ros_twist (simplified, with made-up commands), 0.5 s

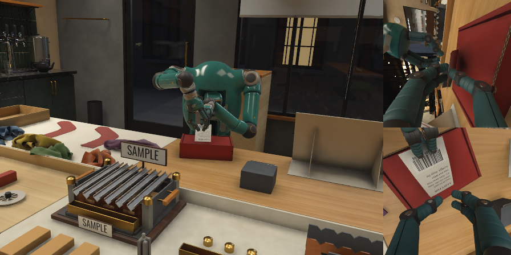R 644 -40 149, -6 34 -94, 39 87 29, 16, tips 0 -17 145, 12 16 147, -12 16 147. L 544 -30 141, 96 -6 -25, -26 -2 -97, 0, tips 0 11 144, 12 -4 146, -12 -5 146. Base. Camera 2037 6 530, -96 -6 -26, -8 100 4

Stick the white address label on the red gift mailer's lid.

right_twist: {linear: {x: -0.018, y: 0.037, z: -0.049}, angular: {x: 0.00, y: 0.00, z: 0.00}}
right_gripper: {position: 0.016}
right_thumb: {thumb_x: 0.000, thumb_y: 0.000, thumb_z: 0.000}
right_index: {index_x: 0.000, index_y: 0.000, index_z: 0.000}
right_middle: {middle_x: 0.000, middle_y: 0.000, middle_z: 0.000}
left_twist: {linear: {x: 0.007, y: 0.002, z: -0.040}, angular: {x: 0.00, y: 0.53, z: 0.00}}
left_gripper: {position: 0.000}
left_thumb: {thumb_x: 0.000, thumb_y: 0.000, thumb_z: 0.000}
left_index: {index_x: 0.000, index_y: 0.000, index_z: 0.000}
left_middle: {middle_x: 0.000, middle_y: 0.000, middle_z: 0.000}
cmd_vel: {linear: {x: 0.000, y: 0.000}, angular: {z: 0.000}}
